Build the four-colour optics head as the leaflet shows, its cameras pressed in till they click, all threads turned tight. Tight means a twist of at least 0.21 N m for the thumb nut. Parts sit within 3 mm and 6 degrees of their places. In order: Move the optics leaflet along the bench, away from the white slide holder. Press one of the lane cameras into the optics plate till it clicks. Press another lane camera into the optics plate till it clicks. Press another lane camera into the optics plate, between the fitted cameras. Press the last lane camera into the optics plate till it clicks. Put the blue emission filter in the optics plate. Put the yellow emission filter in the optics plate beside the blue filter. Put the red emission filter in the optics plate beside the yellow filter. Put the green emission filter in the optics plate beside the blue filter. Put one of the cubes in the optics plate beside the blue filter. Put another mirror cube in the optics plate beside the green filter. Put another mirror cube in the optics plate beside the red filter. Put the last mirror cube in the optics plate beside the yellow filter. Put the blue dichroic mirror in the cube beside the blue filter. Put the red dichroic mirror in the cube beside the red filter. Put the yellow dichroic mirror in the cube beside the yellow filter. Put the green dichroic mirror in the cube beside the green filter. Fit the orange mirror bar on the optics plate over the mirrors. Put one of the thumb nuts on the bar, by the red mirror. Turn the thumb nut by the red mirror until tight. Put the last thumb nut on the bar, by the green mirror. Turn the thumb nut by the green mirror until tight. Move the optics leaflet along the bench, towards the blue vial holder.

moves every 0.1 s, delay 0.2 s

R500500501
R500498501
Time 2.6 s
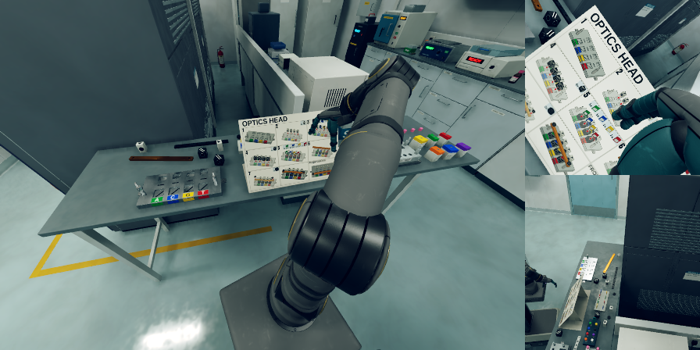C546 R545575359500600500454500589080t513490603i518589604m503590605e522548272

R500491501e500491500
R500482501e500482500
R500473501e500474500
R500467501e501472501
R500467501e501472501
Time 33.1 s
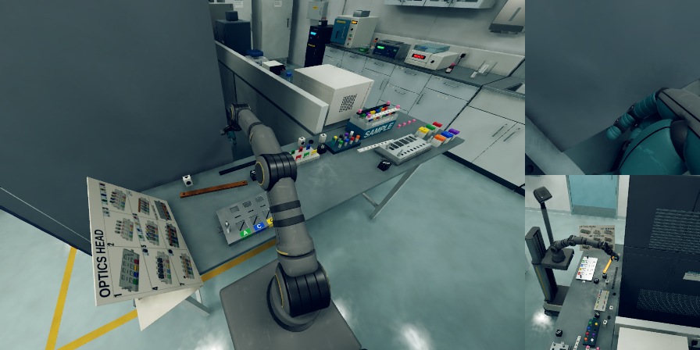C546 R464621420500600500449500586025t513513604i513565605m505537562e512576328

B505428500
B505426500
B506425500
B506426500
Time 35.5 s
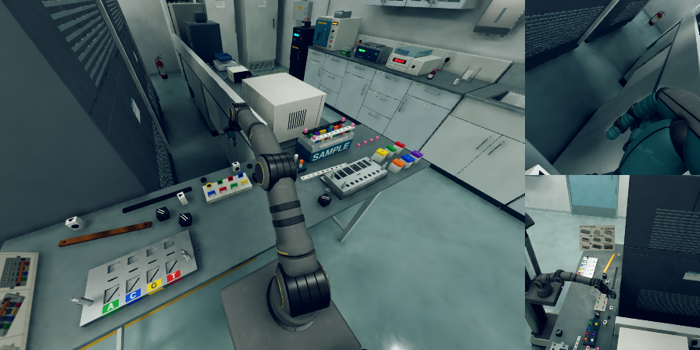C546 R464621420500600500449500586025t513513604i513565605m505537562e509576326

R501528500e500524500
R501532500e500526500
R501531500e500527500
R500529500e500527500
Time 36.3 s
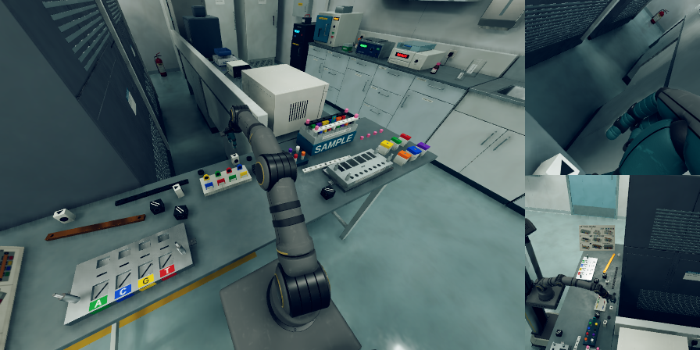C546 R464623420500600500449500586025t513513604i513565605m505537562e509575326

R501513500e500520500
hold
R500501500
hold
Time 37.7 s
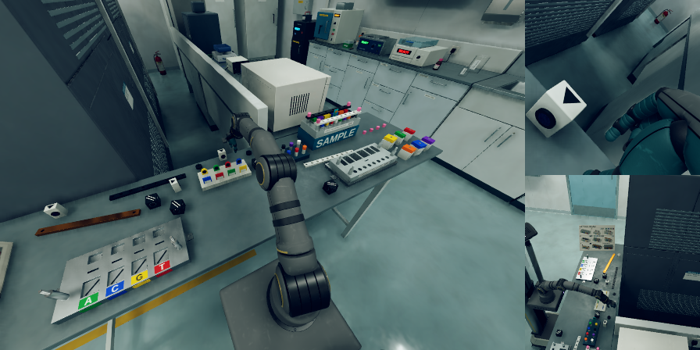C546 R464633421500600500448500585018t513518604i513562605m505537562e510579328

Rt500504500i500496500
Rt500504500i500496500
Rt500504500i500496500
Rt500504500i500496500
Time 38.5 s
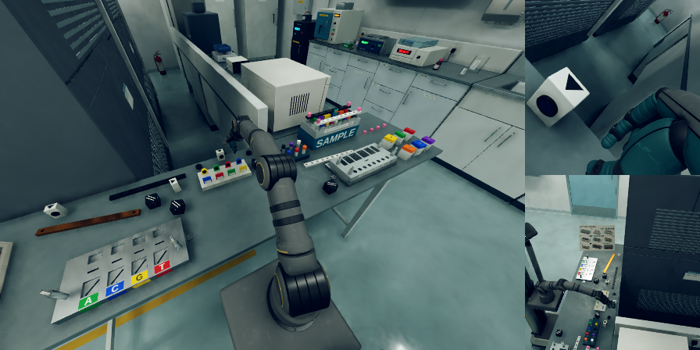C546 R464634421500600500448500585005t513526605i513552605m505537562e510579328

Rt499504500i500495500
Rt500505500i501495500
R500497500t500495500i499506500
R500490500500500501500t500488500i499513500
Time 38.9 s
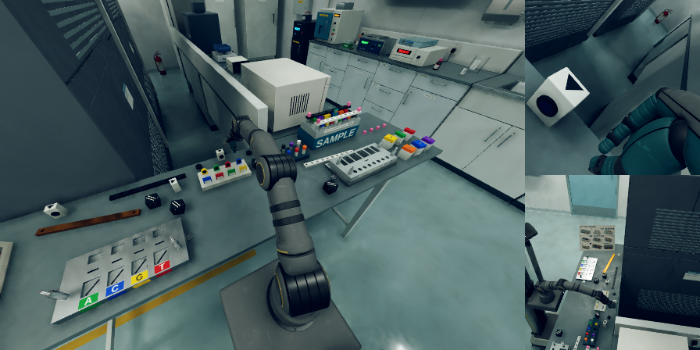C546 R464634421500600500448500585000t512531605i513547606m505537562e510579328

R497482499502500502500t500482500i499518500
R490476498504502503500t500485500i500515500
R480475495506503504500
R467479493508504505500
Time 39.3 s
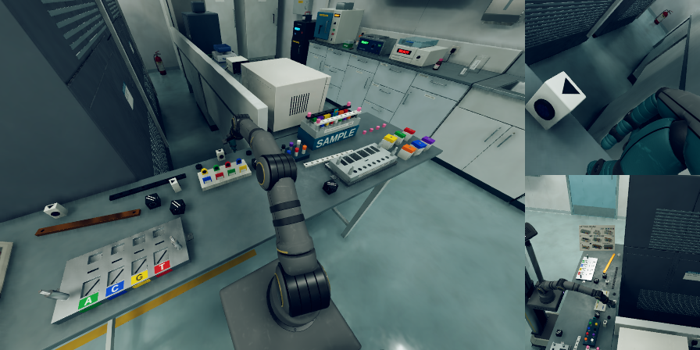C546 R464631421499600501448499585015t513520605i513559606m505537562e510577327

R462484492509504505500
R464489492508504504500
R473493494506503503500
hold
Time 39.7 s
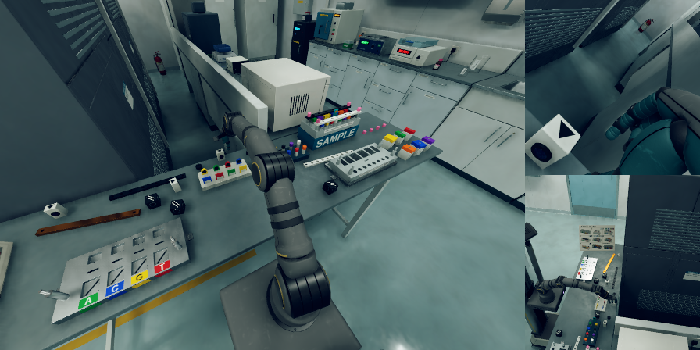C546 R453624419494599510452489587025t512513605i513565606m505537562e505573322

R494498499
hold
hold
hold
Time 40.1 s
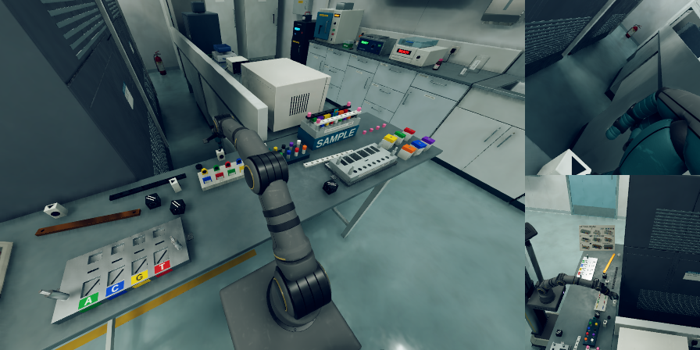C546 R448623418492599514454484588025t512513605i513565606m505537562e503572321

R500508500
R500516500500499500500
R500523500
R501524501t500504500i499496500
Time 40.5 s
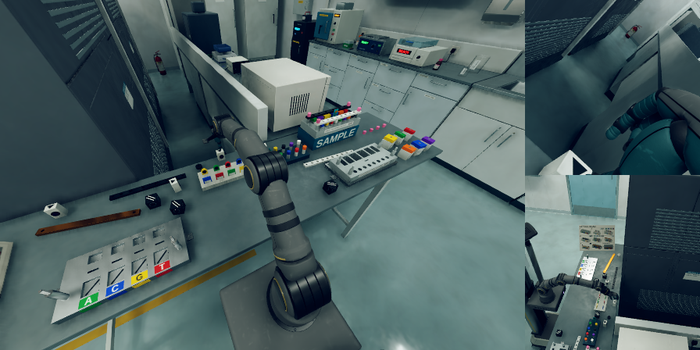C546 R448625418492599514454484587025t512513605i513565606m505537562e503573321

R501522501t500507500i499494500
R501519500i500494500
R501513500t500505500i500493500
Rt500505500i500493500
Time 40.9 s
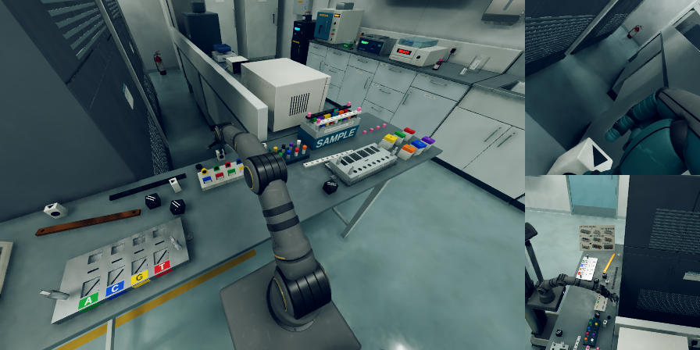C546 R448633418492599514453484587017t513519605i513560606m505537562e503574322

R500502500t500505500i500493500
Rt500501500i500496500
Rt501512497i502487496m500500499
Rt502524492i504476490m500500497
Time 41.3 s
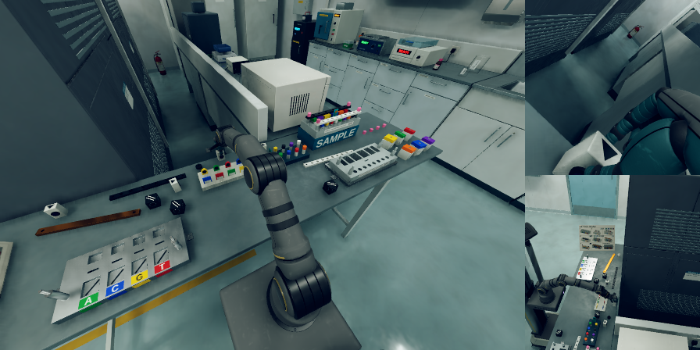C546 R448634418492599514454484587013t512520605i512556606m505537562e503575323

Rt504532486i506469484
Rm500500497
R500494500t504533486i506469485m500500497
R500484500
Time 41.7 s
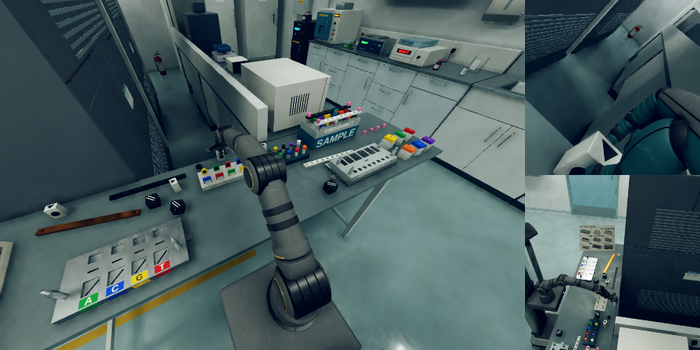C546 R448634418492599514453484587011t513522604i513554605m505537560e503575323

R498471494m500500497
R495460483
R490458468
R485463454m500500498
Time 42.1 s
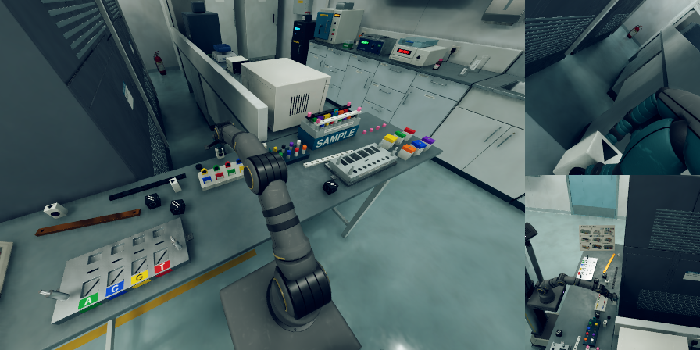C546 R447625415492599514453484587011t513522605i513554606m505537556e503572320

R482474444
R480483439
R479490437m500501498
R479495436
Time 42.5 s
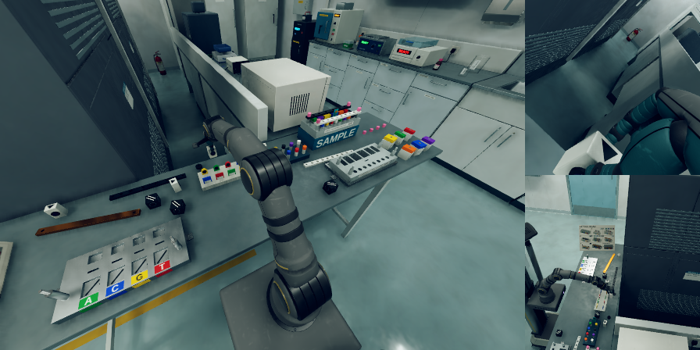C546 R442617399492599514454484587011t513522605i513554606m505537554e503561307

R479498435
R479499435
R479499436499500499500
R478499436
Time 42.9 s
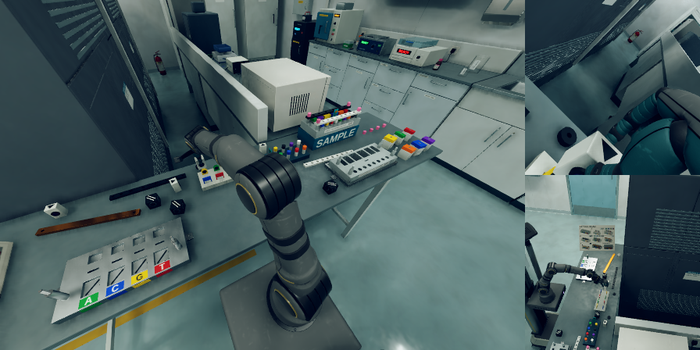C546 R434615375492599514454484587011t513522605i513554606m505538553e504554293

R478500436
R479500436
R479500436
R479500436
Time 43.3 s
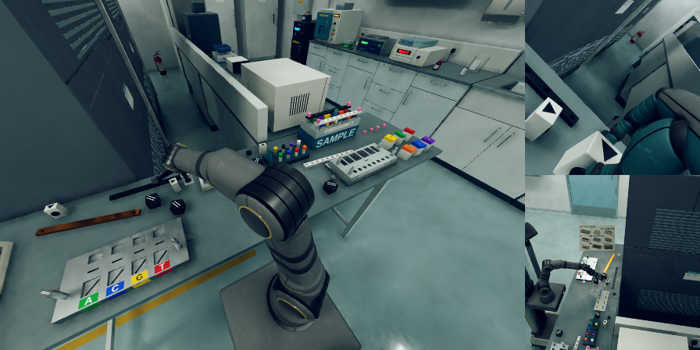C546 R428615356493599514453484587011t513522605i513554606m505538553e507551284

R478500436
R478501436
R479503438500501499500
R480506441
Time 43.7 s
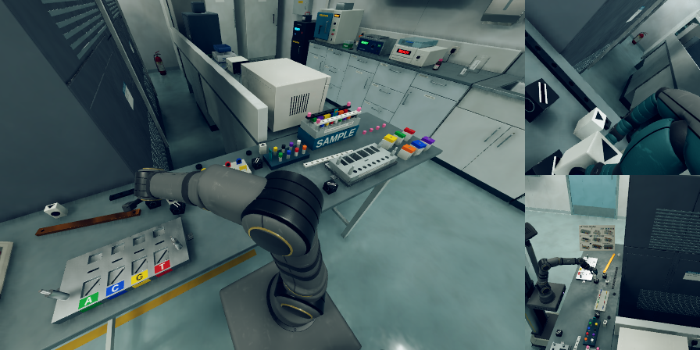C546 R420616332493599514453484587011t513522605i513554606m505538553e509550280

R484509451
R489513466
R494513481
R498509492
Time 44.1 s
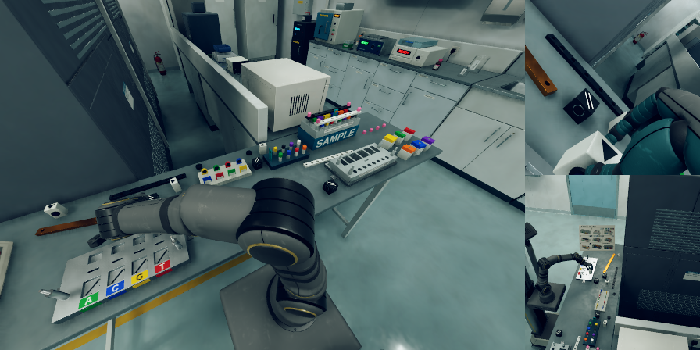C546 R415618317494599514454484587011t513522605i513554606m505538553e506550277

hold
hold
hold
hold
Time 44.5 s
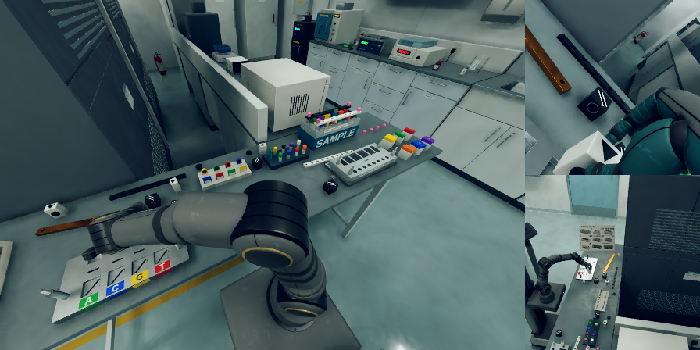C546 R414621315494599514454485588011t513522605i513554606m505538553e505551277

R500505503499500500500
R499510504498501500500
R499514505497502500500
R499514505497502499500
R499510504
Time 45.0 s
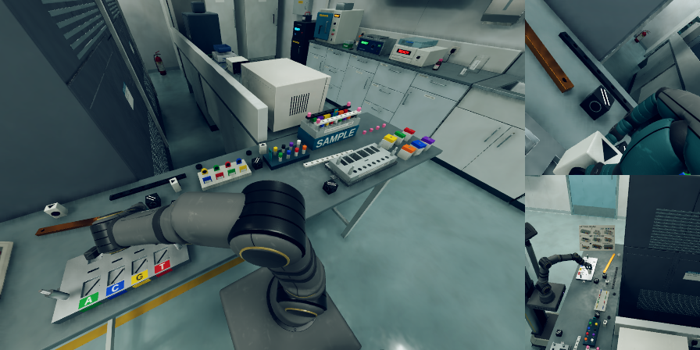C546 R414623316494599513455486588011t513522605i513554606m505538553e503551278

hold
Rt505533485i506470485
hold
hold
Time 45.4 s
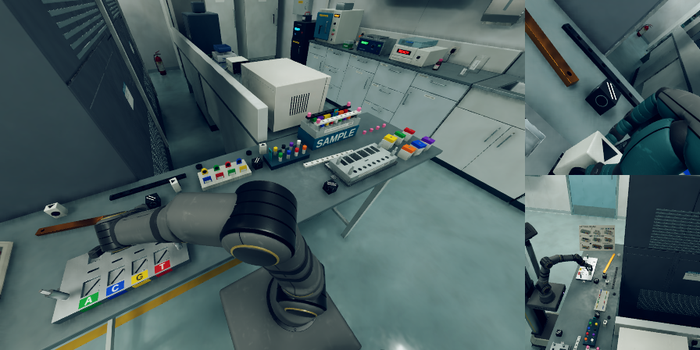C546 R414626316495599511456488589011t513522605i513554605m505538553e502552278

R501500501
R501501501
R501502501
R501503501
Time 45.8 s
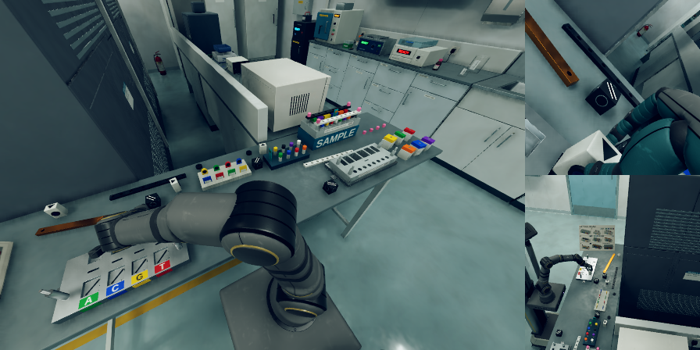C546 R414626316495599511456488589011t514522604i513554605m505538553e502552278

R501504501
R501504501
R501505501
R501505501
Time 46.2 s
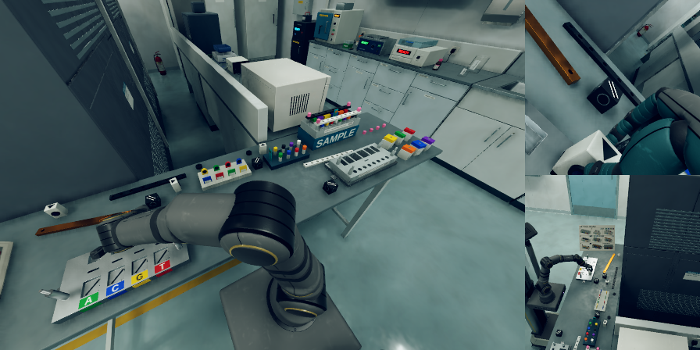C546 R414628316495599511456488589011t514522604i513554605m505538553e501552278

R501506501
R500508501t502532486
R500510500500500500500
R499511500
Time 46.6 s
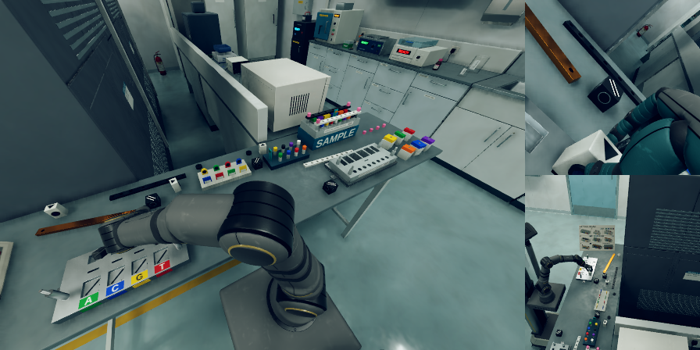C546 R414629317495599511456488589011t513523604i512554605m505538553e500552278

R499513500
R498514500i506468484
R499500501500500500500
R498497500
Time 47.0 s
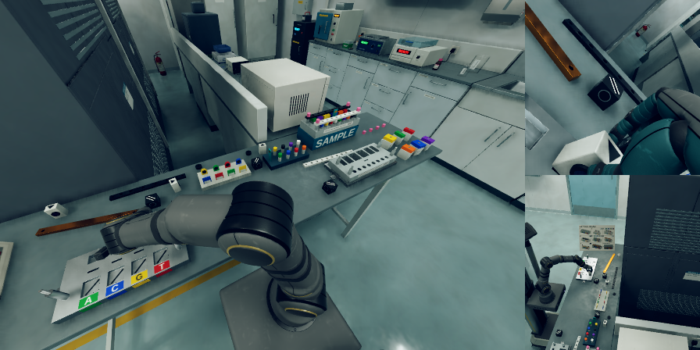C546 R414630317495599511456487589010t509523604i513555606m505538553e499552278

hold
hold
hold
hold
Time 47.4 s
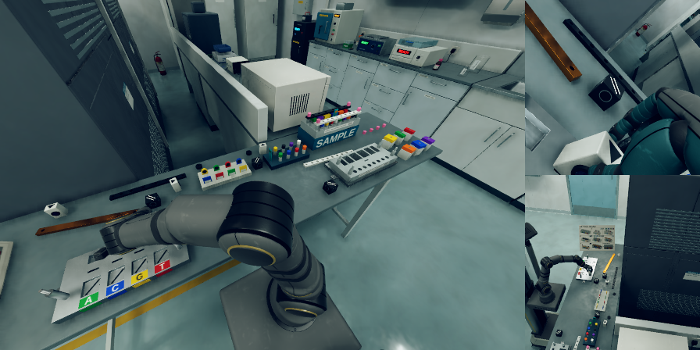C546 R414629316495599511456487589010t511523604i513555606m505538553e501552278

hold
R499502501500499500500
R499504501
R499506501
R499509501
R499511501
R499513501
R498514501
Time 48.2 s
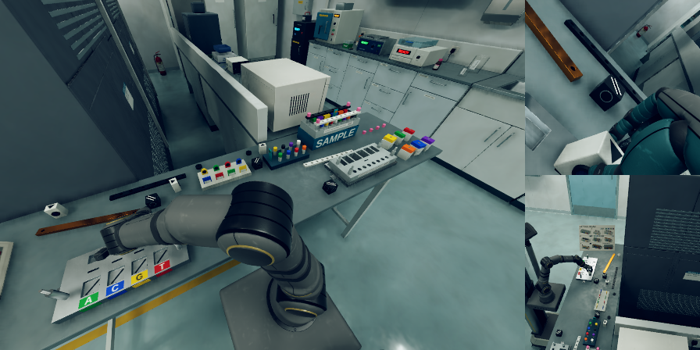C546 R414630317494599511456487589010t510523604i513555606m505538553e500552278

R497516500
R497517500
R498501501
R497500501
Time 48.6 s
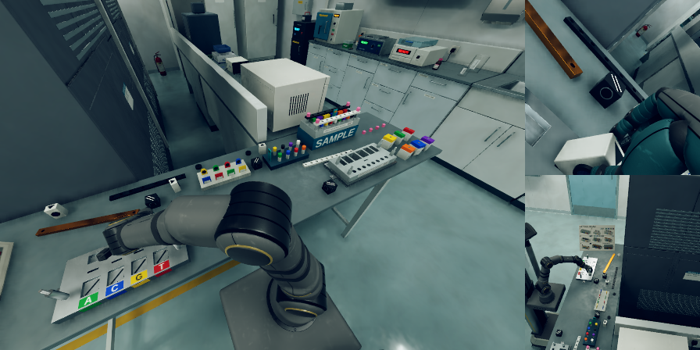C546 R413631317494599511456487589010t508524603i513555606m505538553e499553279

hold
hold
hold
hold
